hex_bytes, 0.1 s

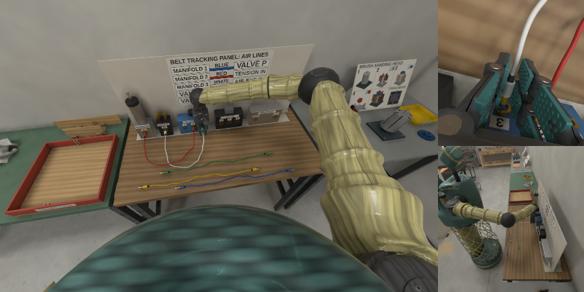R -95 711 649, 0 100 1, -99 0 -16, 13. Base. Head -3 53. Camera 776, 0 80 60, 100 0 0

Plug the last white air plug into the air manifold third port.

7E2800805800800800FFF800800800800800
